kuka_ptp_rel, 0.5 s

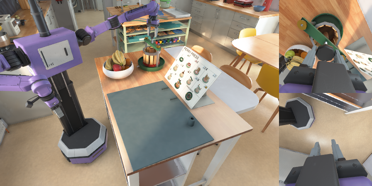R joints 119 59 57 119 -52 -87 -10, 441 -213 1033, 0 8 -100, 100 0 0, 38. L joints 157 79 38 51 -38 -139 119, 369 726 1199, 0 0 -100, 99 15 0, 57. Torso joints 826. Base. Camera 1188 -368 1674, -51 58 -64, 75 66 -1

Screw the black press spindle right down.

R: PTP_REL {A1 0.04, A2 0.08, A3 -0.01, A4 0.08, A5 -0.01, A6 -0.02, A7 0.01}
L: PTP_REL {A1 -2.61, A2 1.47, A3 5.06, A4 1.11, A5 -1.17, A6 -1.87, A7 -55.04}
L: GRIP(46.8)
